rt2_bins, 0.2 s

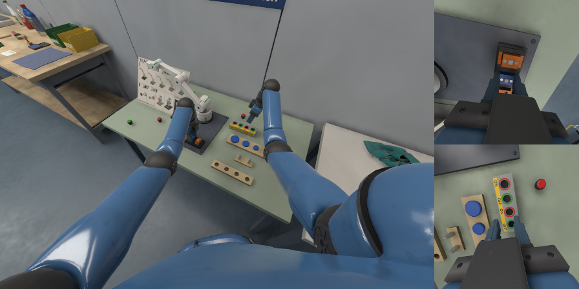R 702 -324 897, 16 20 -97, 78 -63 0, 31. L 682 20 834, 0 0 -100, -77 64 0, 29. Base. Camera 103 -14 1507, 59 -11 -80, -19 -98 0

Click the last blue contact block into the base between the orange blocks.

0 128 128 128 128 128 128 172 128 128 128 128 128 128 255 128 128 128
